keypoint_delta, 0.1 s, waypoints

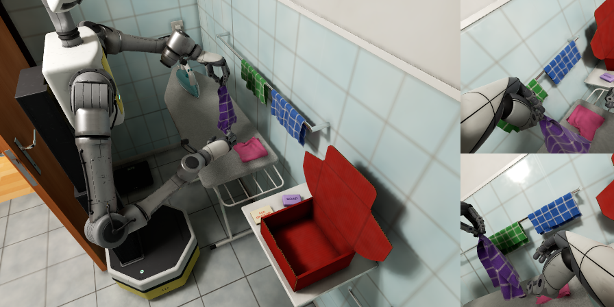R -81 794 919, 4 35 93, 97 -25 5, 47, tips 13 19 134, 25 82 136, 7 83 136, -11 83 132. L -75 644 1089, 20 98 0, -98 20 -5, 0, tips 19 -51 132, 26 -61 136, 6 -56 133, -11 -55 131. Base. Camera 999, -4 70 71, 100 6 0

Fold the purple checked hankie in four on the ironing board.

R494508506512490505505498496t500501500i500499500m500499500r500500500 L503499501499501502499501504t501488494i497513495m500500500r500500500 B500501500
